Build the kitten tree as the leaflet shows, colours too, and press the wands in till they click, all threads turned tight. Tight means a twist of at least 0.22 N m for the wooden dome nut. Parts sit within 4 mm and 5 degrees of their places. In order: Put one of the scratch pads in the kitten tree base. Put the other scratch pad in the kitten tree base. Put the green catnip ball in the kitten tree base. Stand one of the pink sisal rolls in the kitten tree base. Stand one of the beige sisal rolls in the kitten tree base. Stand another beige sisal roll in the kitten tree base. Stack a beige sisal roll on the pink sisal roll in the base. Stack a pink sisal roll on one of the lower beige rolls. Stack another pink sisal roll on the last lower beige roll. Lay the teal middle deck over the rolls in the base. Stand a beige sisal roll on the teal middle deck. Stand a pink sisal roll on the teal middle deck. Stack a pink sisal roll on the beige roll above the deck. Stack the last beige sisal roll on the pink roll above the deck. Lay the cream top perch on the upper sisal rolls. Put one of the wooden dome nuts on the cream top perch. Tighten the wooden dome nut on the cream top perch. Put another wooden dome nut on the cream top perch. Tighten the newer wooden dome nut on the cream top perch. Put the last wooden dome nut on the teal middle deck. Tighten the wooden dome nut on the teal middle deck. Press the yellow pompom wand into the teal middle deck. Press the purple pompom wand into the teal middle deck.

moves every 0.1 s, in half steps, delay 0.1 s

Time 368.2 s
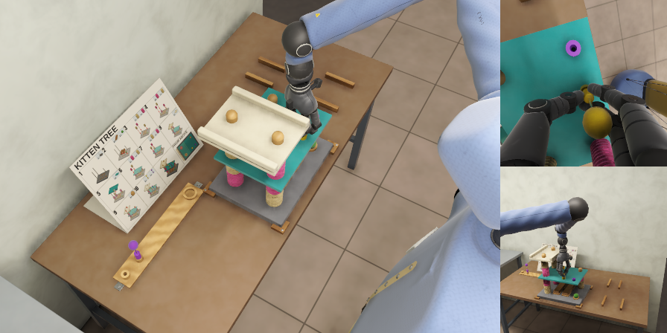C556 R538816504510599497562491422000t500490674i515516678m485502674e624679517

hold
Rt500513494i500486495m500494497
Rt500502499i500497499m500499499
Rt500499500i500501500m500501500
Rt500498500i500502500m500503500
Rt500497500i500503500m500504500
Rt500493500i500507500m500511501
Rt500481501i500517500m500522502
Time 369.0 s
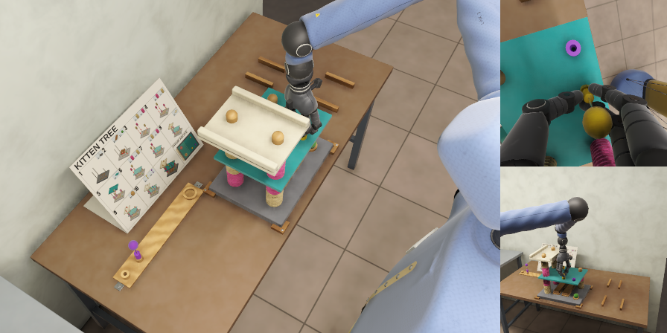C556 R538816504510599497562491422000t500488674i515518678m485503674e624679517

Rt500483502i500519500m500528503
Ri500512500m500533503
Ri500501500m500518502
R497490497t500498500i500495500m500503501
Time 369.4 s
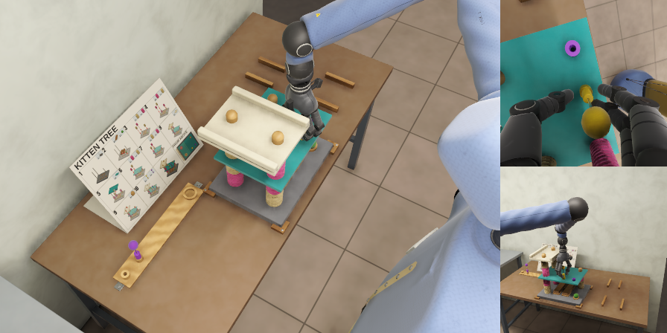C556 R538816503510599497562491422036t500471676i515534678m485525676e624679517

R495474496t500499500m500494501
R495452496
R495430498
R494418499e514462493
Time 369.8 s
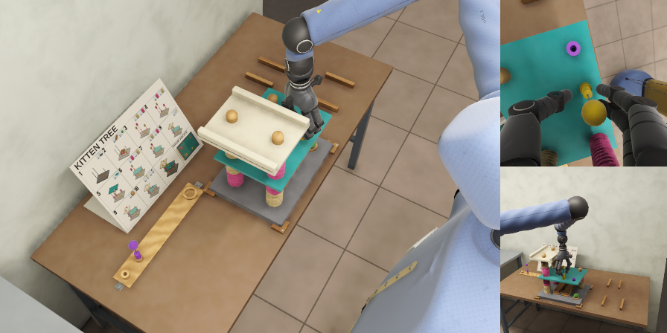C556 R537811503510599497562491422040t500468676i515531678m485532678e625676516

R492416498e506460492
R490412498t500499500i500501500m500501500e506462492
R487404499e504460491
R486398498e505456489
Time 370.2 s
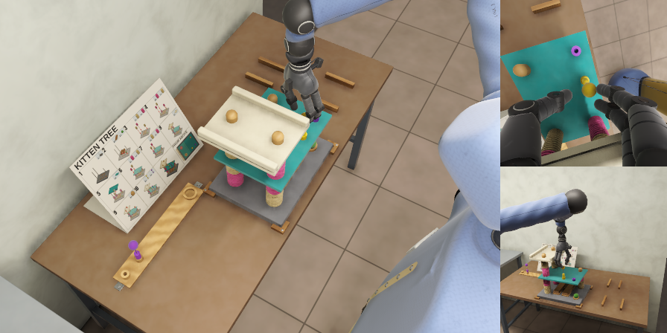C556 R536793504509600497562492422040t500468676i515531678m485531678e628667515

R483396494t500499500e497454488
R476394489e489452486
R465398484e478452486
R454408475500498500500e464444482
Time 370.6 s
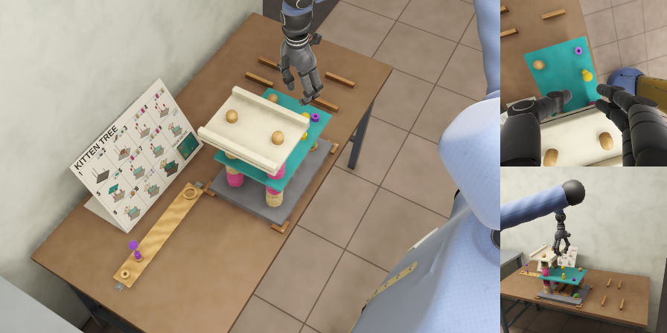C556 R532771503509600497562492422042t500467676i515531678m485532678e628657512

R441418464e444416468
R428436456500500500500e431406459
R419460447e420440468
R417484442499500502500e420480483
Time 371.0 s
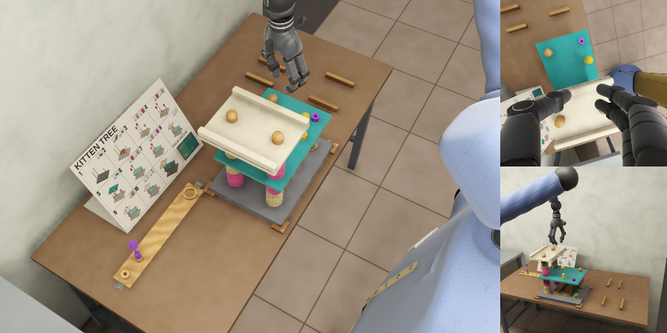C556 R519753496509600497563492422042t500467676i515531678m485532678e616639504

R417506442e416502490
R417520442e416512492
R418532438501500503500e414518491
R418534438e416522490
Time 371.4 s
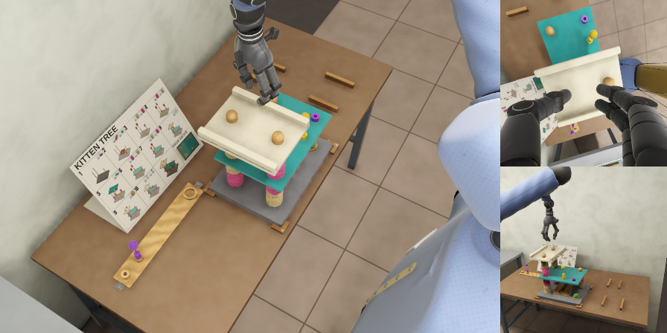C556 R500754484509600497562492422042t500467676i515531678m485532678e597636501

R419538441500500504500e417526489
R419540441500500504500e418530487
R419536441e418530482
R418536443500500504500e416528477
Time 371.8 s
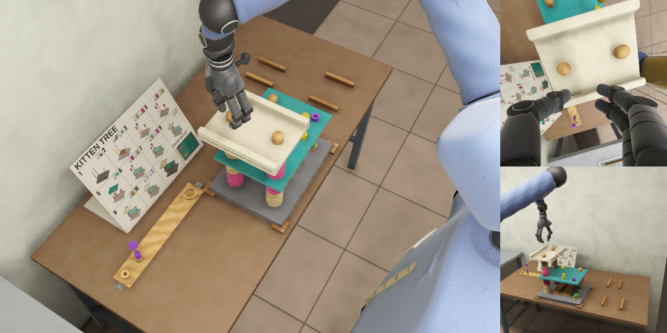C556 R482762472507600498563494422042t500467676i515531678m485532678e577640497

R417536442
R418536443
R418538443502500505500
R420540444
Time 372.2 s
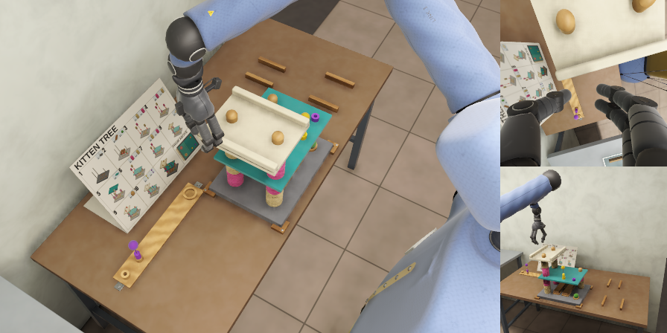C556 R464771460506600498563494422042t500467676i515531678m485532678e557646490

R422544445e420540463
R426550446e425550466
R427554447500502504500e428564469
R431560449
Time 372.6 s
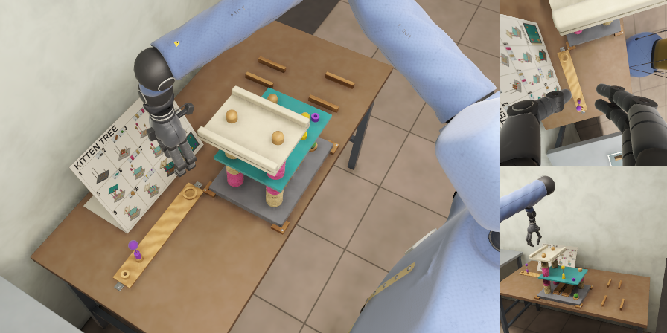C556 R448780449505600498563496422042t500467676i515531678m485532678e539655481

R435564450502500505500
R438570448
R440572448
R443574452
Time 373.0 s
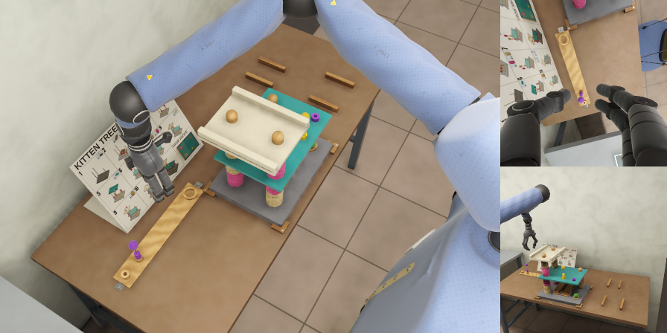C556 R431796437503600498563497422042t500467676i515531678m485532678e524667472

R446576455503500503500
R449582457502500505500e446568449
R453584459e453564450
R458582463e458568452
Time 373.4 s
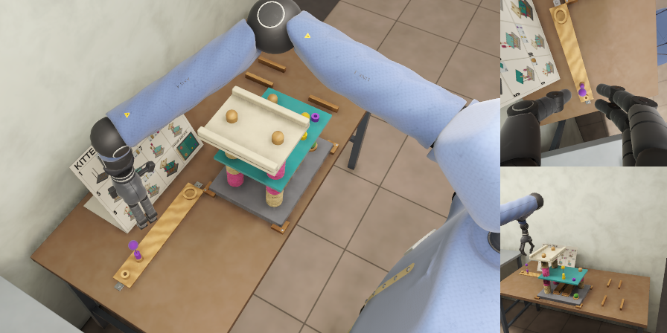C556 R419813427502600499563498422042t500467676i515531678m485532678e511681461

R466582469
R477572478
R488548488
R498524495
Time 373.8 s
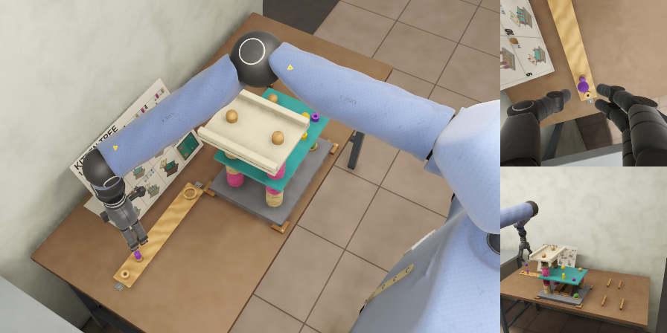C556 R411831420501600499563498422042t500467676i515531678m485532678e503695451

R503510499
R500506500501500503500
R500504500
hold
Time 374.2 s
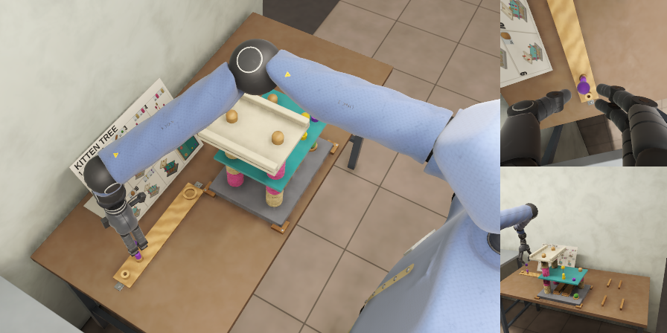C556 R410835420500600499563499422042t500467676i515531678m485532678e503698450

hold
hold
R502510501502502501500
R501524503503502499500
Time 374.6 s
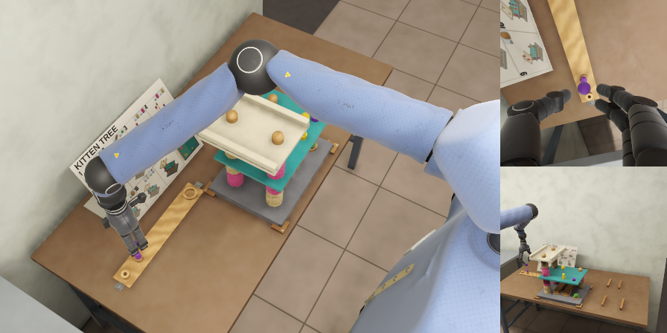C556 R410836420500600499563500422042t500467676i515531678m485532678e503698451

R502542501
R501554498t500504500i500496500m500496500
R501558498m500495500
R502558496t500504500i500496500m500495500
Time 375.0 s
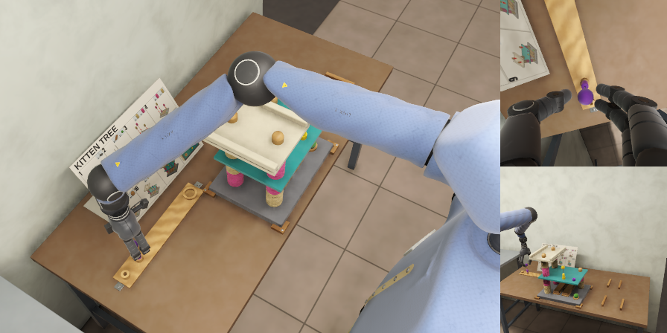C556 R410846421501600500562500422039t500469676i515530678m485530678e502705449

R501554498t500504500i500496500m500495500
R501550498t500502500i500499500m500498500
R501538498t500511497i500492498m500491498
R503528499t500504500i500496500m500495500
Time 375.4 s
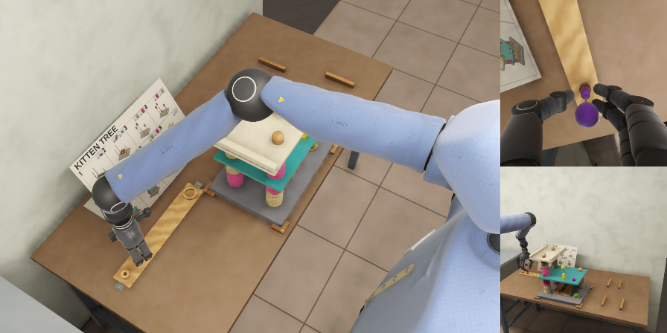C556 R410858421501600500562500422030t500473676i515526678m485525678e501714445

R501512498t500503501
Rt500501502i500498501m500497501
Rt500503501i500497501m500496501
Rt500505500i500496500m500495500
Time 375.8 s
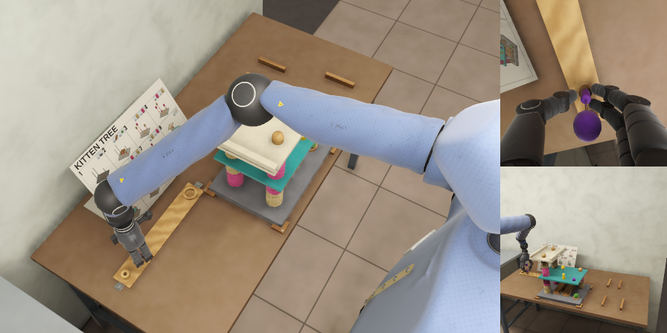C556 R410861421500600500562500422020t500478677i515522678m485519678e501717444

Rt500505500i500495500m500494500
Rt500505500i500495500m500494500
Rt500505500i500495500m500494500
Rt500500499i500495500m500499499
